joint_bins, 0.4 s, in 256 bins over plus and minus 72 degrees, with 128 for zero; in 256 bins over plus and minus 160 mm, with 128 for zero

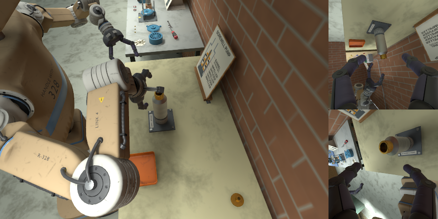R joints 97 46 -69 128 -71 -3 -65, 407 -121 940, 35 54 -77, -38 -67 -64, 89, tips 0 -55 147, 0 51 147. L joints 48 51 -26 134 -71 -4 -12, 380 134 907, 34 -75 -57, 94 31 15, 75, tips 0 47 146, 0 -45 147. Torso joints 378. Base. Camera 330 -599 1443, 17 59 -79, 95 -31 -3

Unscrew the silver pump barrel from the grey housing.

153 111 99 106 131 144 212 180 128 126 128 128 137 127 161 119 88 133 127 106 68 143 128 128 127 128 128 127 128 128 128 128
